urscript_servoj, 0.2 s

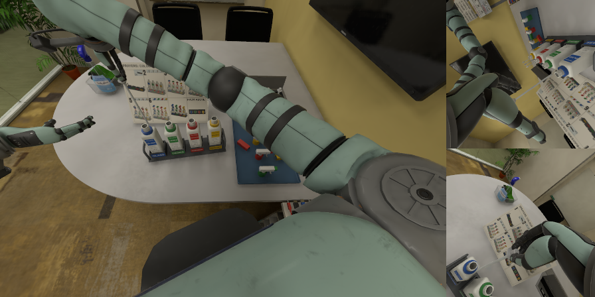R joints 91 7 -36 63 74 -124 95, 583 70 401, -1 -2 -100, 100 0 -1, 3, tips 13 31 104, 20 49 105, 5 46 105. L joints 29 71 -20 111 133 -41 -114, 516 226 341, 87 -35 -34, 37 93 0, 81, tips 13 10 103, 18 -89 104, 3 -90 105. Torso joints 286. Base. Head -24 53. Camera 103 -27 651, 49 -25 -84, -40 -92 4
servoj([1.5830, 0.1254, -0.6302, 1.1027, 1.2977, -2.1674, 1.6637]) # right
rq_move(245) # right
set_thumb([0.013, 0.031, 0.104]) # right
set_index([0.020, 0.049, 0.105]) # right
set_middle([0.005, 0.046, 0.105]) # right
servoj([0.5058, 1.2476, -0.3419, 1.9340, 2.3158, -0.7223, -1.9856]) # left
rq_move(0) # left
set_thumb([0.013, 0.010, 0.103]) # left
set_index([0.018, -0.089, 0.104]) # left
set_middle([0.003, -0.090, 0.105]) # left
set_torso([0.286])
set_base([0.000, 0.000, 0.0000])
set_head([-0.4138, 0.9181])

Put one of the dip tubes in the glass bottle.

servoj([1.6014, 0.0990, -0.6364, 1.0663, 1.2753, -2.1342, 1.6558]) # right
rq_move(255) # right
set_thumb([0.013, 0.040, 0.101]) # right
set_index([0.019, 0.043, 0.103]) # right
set_middle([0.006, 0.043, 0.104]) # right
servoj([0.5101, 1.2477, -0.3452, 1.9342, 2.3132, -0.7214, -1.9823]) # left
set_base([0.000, 0.000, 0.0002])
